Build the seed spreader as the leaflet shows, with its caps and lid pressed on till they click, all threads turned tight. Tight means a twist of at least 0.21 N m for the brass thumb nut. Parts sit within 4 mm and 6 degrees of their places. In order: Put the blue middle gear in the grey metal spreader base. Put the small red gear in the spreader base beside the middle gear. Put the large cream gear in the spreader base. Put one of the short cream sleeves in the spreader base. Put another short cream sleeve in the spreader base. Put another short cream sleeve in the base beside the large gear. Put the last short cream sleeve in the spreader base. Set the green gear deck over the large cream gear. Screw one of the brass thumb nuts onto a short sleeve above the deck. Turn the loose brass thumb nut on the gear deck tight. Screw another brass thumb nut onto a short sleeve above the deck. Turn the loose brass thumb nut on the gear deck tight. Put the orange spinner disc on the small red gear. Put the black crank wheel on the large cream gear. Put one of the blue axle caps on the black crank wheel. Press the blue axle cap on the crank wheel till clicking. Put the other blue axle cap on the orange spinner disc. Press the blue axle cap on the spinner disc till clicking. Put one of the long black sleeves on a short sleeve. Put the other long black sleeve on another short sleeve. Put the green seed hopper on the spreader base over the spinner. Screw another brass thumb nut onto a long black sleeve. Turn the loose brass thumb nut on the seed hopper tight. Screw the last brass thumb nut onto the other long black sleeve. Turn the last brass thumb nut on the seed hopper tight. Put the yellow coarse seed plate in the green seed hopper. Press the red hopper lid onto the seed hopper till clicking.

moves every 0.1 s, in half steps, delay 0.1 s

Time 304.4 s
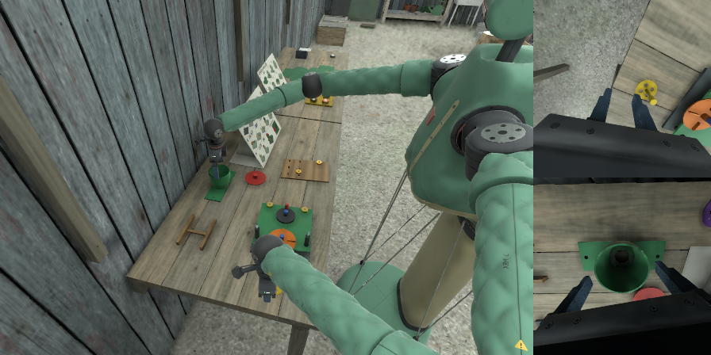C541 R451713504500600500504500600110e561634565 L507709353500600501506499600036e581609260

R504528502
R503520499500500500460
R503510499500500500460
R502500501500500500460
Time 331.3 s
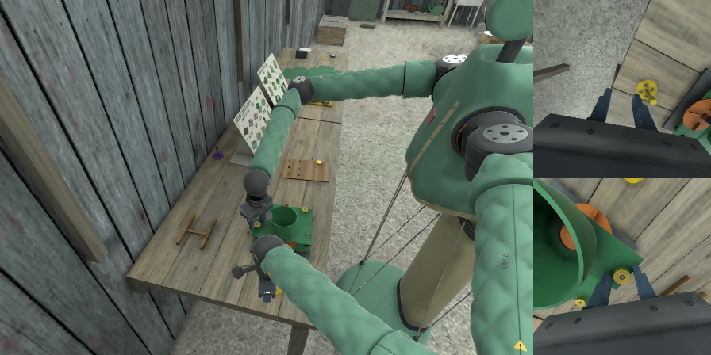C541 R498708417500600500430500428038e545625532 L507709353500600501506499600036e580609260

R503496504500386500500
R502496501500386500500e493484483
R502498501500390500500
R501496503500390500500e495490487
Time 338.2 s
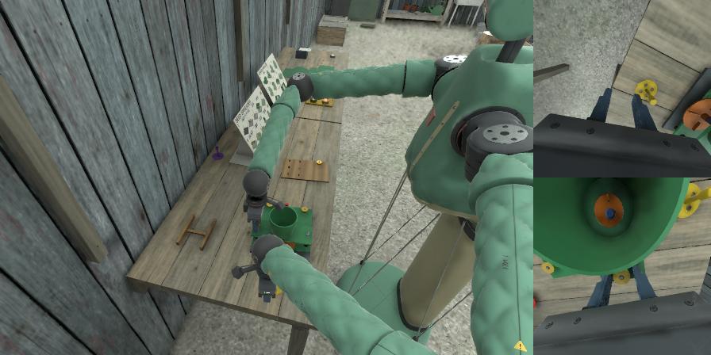C541 R497709417500600500496500400038e544622531 L507709353500600501506499600036e580609260

R504496502499390502500
R504498502500402500462e494492484
R504496502500440500500
R502496501500480500500
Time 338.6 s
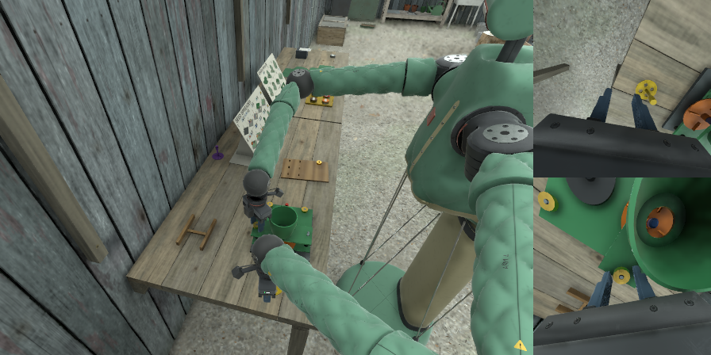C541 R497709417500600500564500424027e543618531 L507709353500600501506499600036e580609260

hold
hold
hold
R504496502500546500500
R504496502500590500500
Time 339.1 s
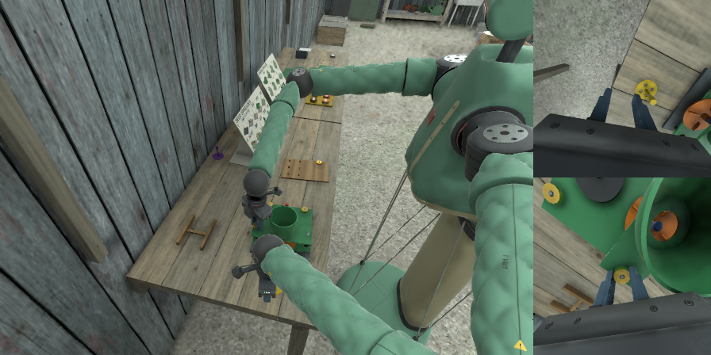C541 R497709417500600500565500424025e543617530 L507709353500600501506499600036e580609260

R504496502500610500500e502522492
R504496500500610500500
R504498500500612500500
R504498500500616500500e504530491
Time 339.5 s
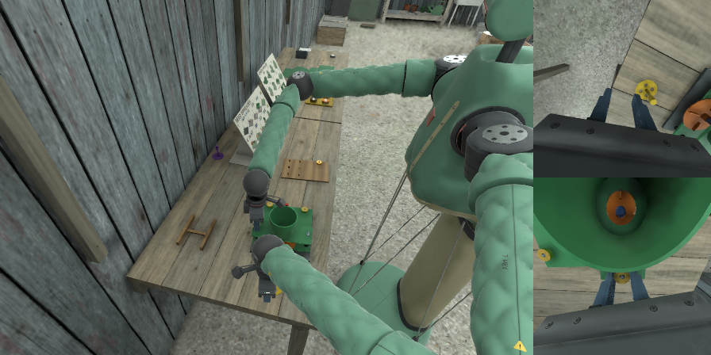C541 R497709417500600500491500400025e543620531 L507709353500600501506499600036e581609260

R504496500500614500500
R504496500499616502500e504530491
R504496500499614502500
R504496500500616500500e504528491
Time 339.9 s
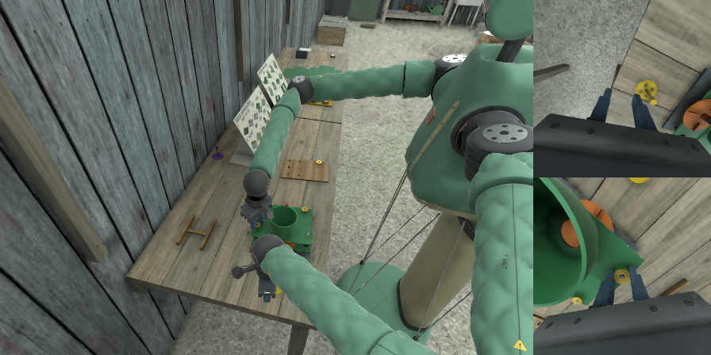C541 R497709417500600500420500440025e545625532 L507709353500600501506499600036e580608260

R503496499500614500500
R503496499499614502500
R503496499499612502500e507534490
R503498499499614502500
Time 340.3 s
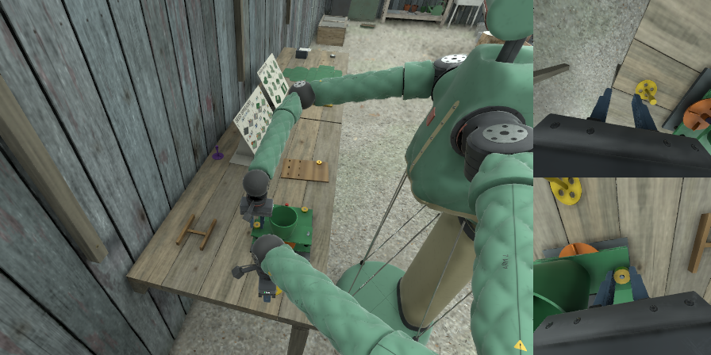C541 R497709417500600500402500520025e546631532 L507709353500600501506499600036e581609260

R503498499499616502500e509536491
R503498499499614502500
R503498499499614502500e508534488
R503498499499616502500
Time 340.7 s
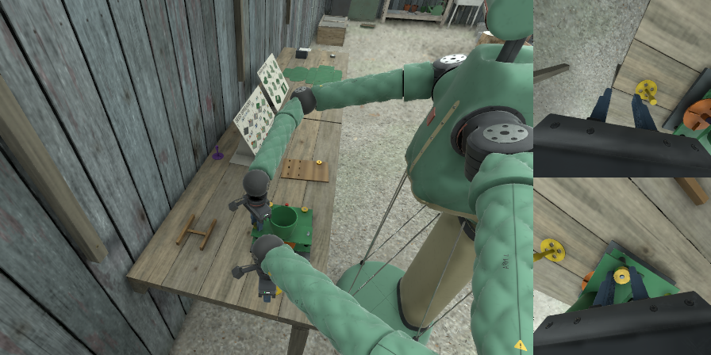C541 R497709417500600500449500586025e548637532 L507709353500600501506499600036e581609260

R503498499499616502500
R503496499499616502500e511540485
R503496499500618500500
R503496499500614500500e514542485
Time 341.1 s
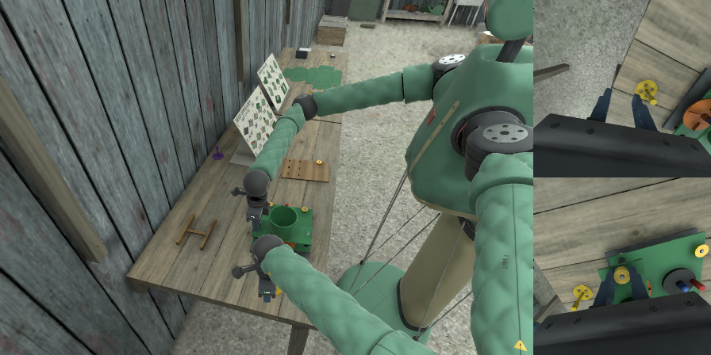C541 R497709417500600500532500595025e551644532 L507709353500600501506499600036e580609260

R503498499499614502500
R503498499499616502500e516544481
R503498499499616502500
R503498499499612502500e517546479
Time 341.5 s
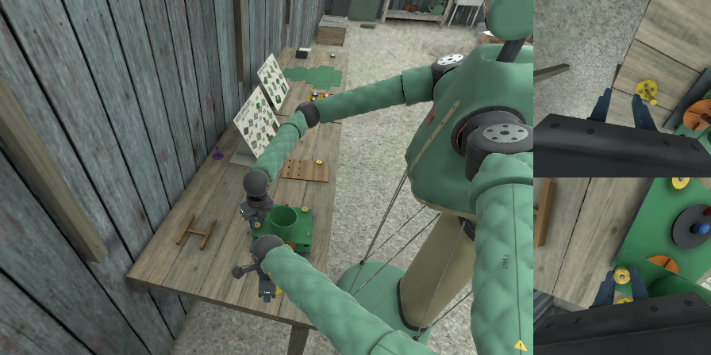C541 R497709417500600501592500540025e554653531 L507709353500600501506499600036e580608260

R503498499499580502500
hold
R504496500499506502500
hold
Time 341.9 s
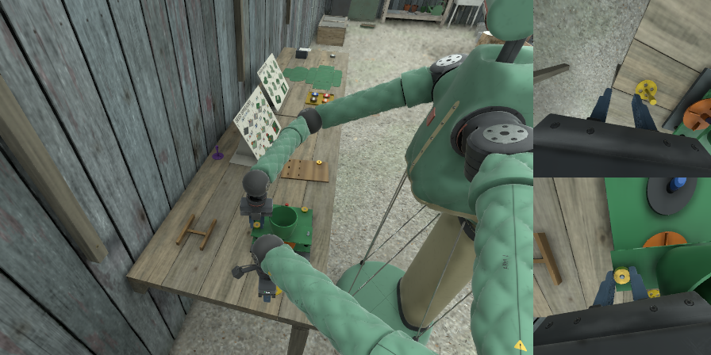C541 R497709417500600500600500495025e557660529 L507709353500600501506499600036e580609260

hold
R504496502499498502513
hold
hold
R502498501500500500500
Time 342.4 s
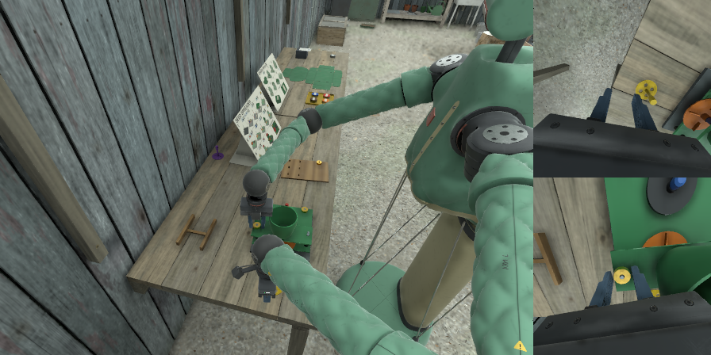C541 R497709417500600500600500495038e557660529 L507709353500600501506499600036e580609260

R502498501500498500500
R502498501500462500500
R502498501500416500500e481464498
R502496501500390500500
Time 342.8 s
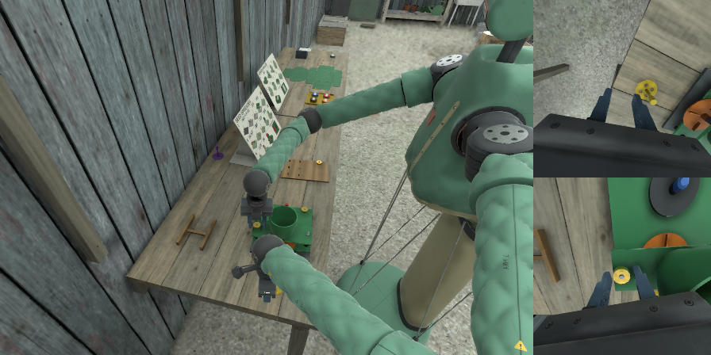C541 R498709417500600500600500506038e556659530 L507709353500600501506499600036e580609260

R502494501500386500500
R504496502500384500500e479456497
R504496502500384500500
R502496501498384499500
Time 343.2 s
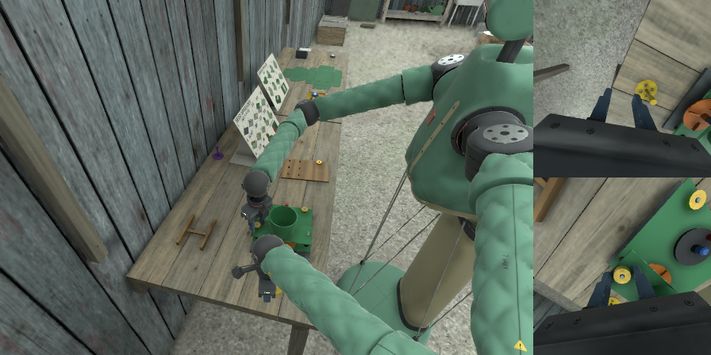C541 R498709417500600500563500577038e552649531 L507709353500600501506499600036e580609260

R502496501500384500500e484464492
R504496502500386500500
R502496501500384500500
R504498502501384498500e486468487
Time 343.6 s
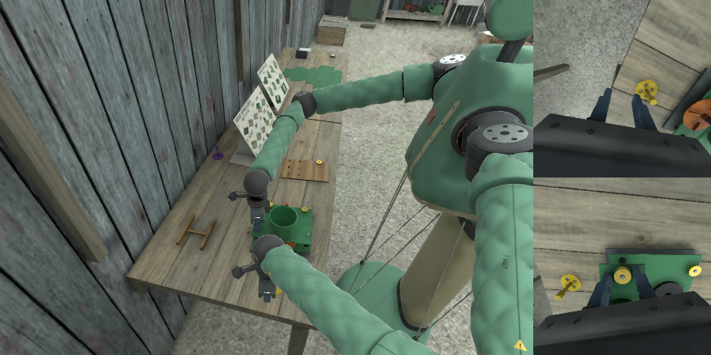C541 R497709417499600500484500599038e549641533 L507709353500600501506499600036e580609260

R502494501500386500500
R504496502500388500500
R504498502500388500500e488474488
R504496502500388500500
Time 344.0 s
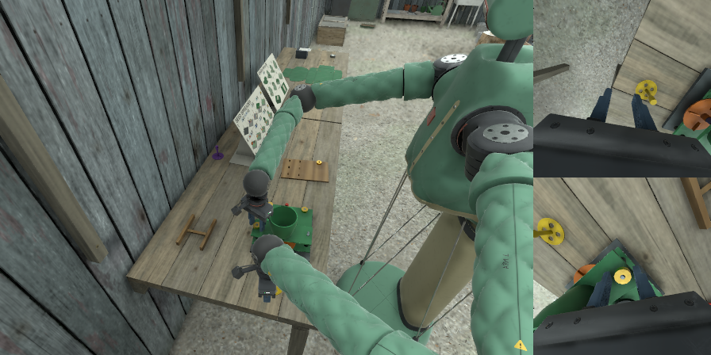C541 R497709417500600500416500554038e547634533 L507709353500600501506499600036e580608260

R502494501500388500500
R502498501500388500500e492480485
R501496503500388500500
R501496503500390500500
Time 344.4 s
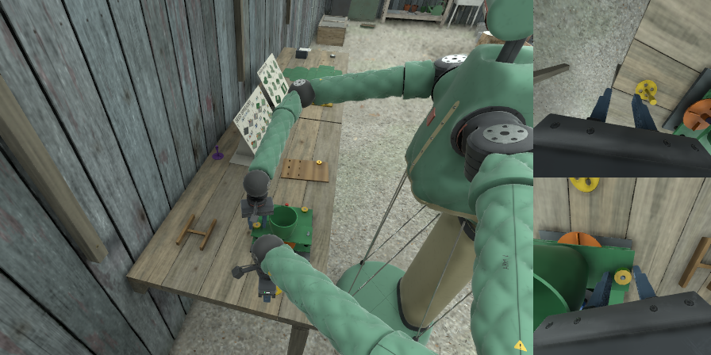C541 R498709417500600500403500475038e545628532 L507709353500600501506499600036e580609260

R504498502500390500500e492482485
R504496502500392500500
R502496501500390500500
R504496502500402500462
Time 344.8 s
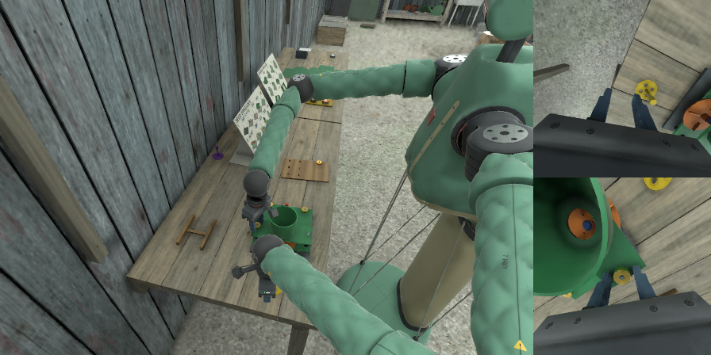C541 R497709417500600500451500413038e544622531 L507709353500600501506499600036e580609260

R501496503500444500500
R501496503500480500500e497498488
hold
hold
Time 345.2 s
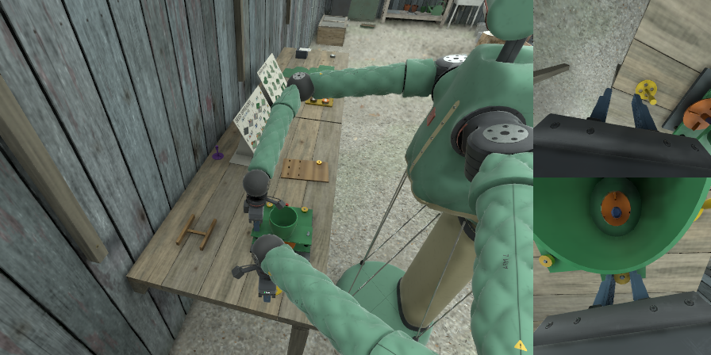C541 R498709417500600500495500400025e543621531 L507709353500600501506499600036e580609260

hold
hold
R502498501499546502500
R502498501499590502500
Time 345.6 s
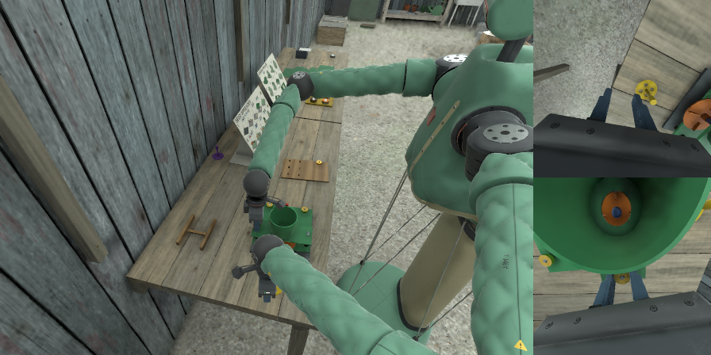C541 R498709417500600500492500400025e543620531 L507709353500600501506499600036e580608260

R502498501499608502500e503526490
R502498501499608502500
R502498501499610502500e503526490
R502498501499608502500
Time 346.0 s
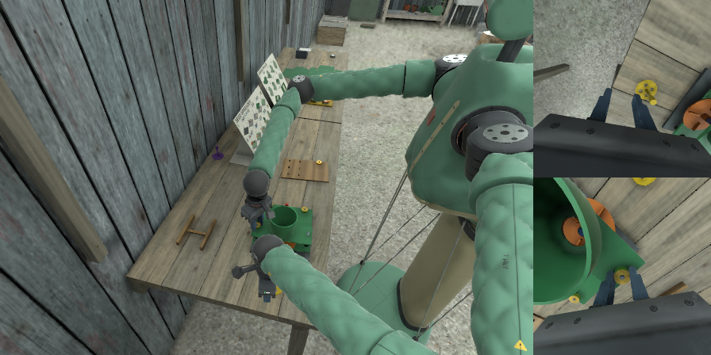C541 R497709417500600500425500434025e544624532 L507709353500600501506499600036e580608260

R502498501499610502500
R504498502499608502500e505532489
R504498502499608502500
R504498502500610500500e505528489
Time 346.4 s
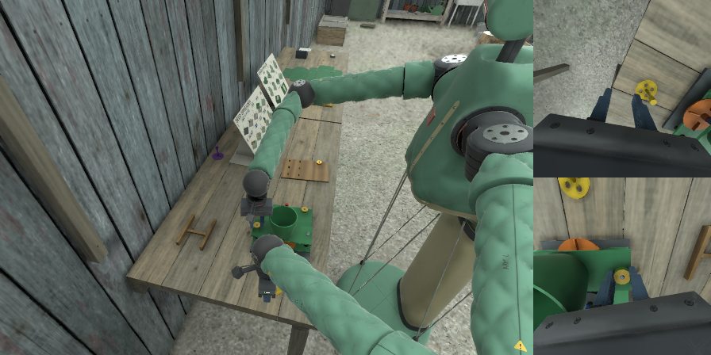C541 R497709417500600500400500508025e546629532 L507709353500600501506499600036e580609260

R504498502500608500500
R504498502500608500500
R504498502500606500500e506532487
R504498502500608500500
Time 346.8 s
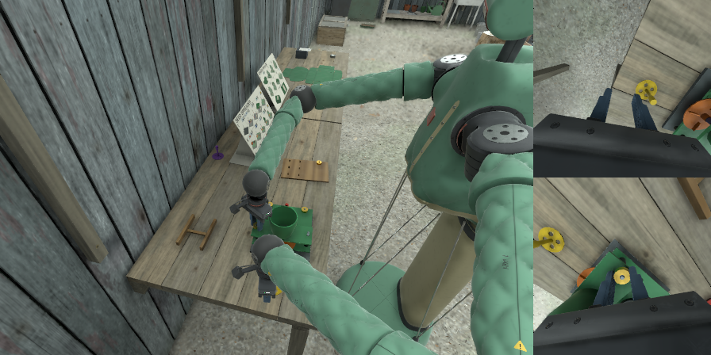C541 R497709417500600500436500577025e548635533 L507709353500600501506499600036e580608260

R504498500500608500500
R504498500500610500500
R504498500500610500500e510536485
R504498500500602500500
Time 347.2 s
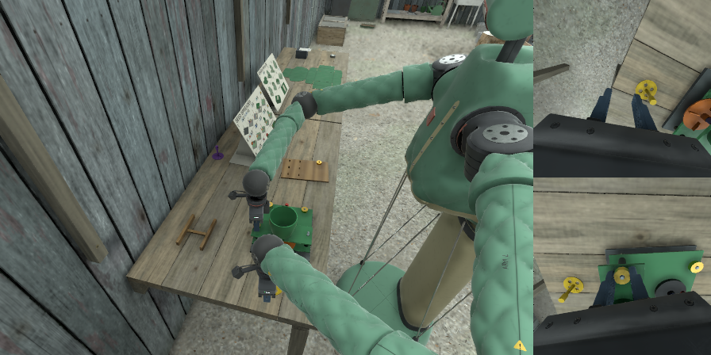C541 R497709417500600500511500599025e550642533 L507709353500600501506499600036e580609260

R504496500500562500500
R504496500500524500500
hold
hold
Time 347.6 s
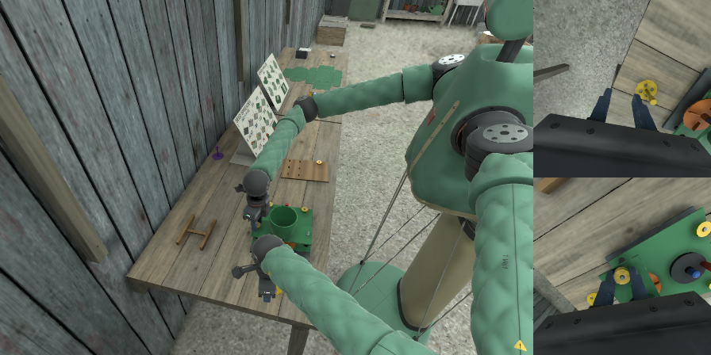C541 R497709417500600500547500588025e551647532 L507709353500600501506499600036e580609260

R504496500500518500500
R504496500500530500500
R504496500500524500500
hold
